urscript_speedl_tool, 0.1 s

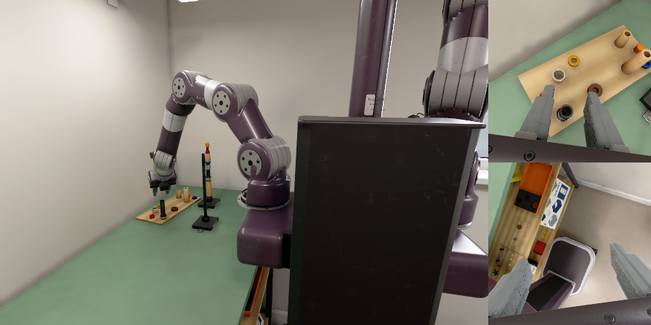R 473 216 738, -30 90 32, 93 20 31, 94. L -337 373 980, -31 75 58, 88 0 47, 38. Base. Camera 504, 0 25 97, 100 0 0

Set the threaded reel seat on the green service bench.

speedl(in_tool([0.000, 0.000, 0.000, 0.00, 0.00, 0.00]), a=5) # right
rq_move(0) # right
speedl(in_tool([-0.041, 0.009, 0.055, 0.00, 0.00, 0.00]), a=5) # left
rq_move(153) # left
set_base([0.000, 0.000, 0.00])
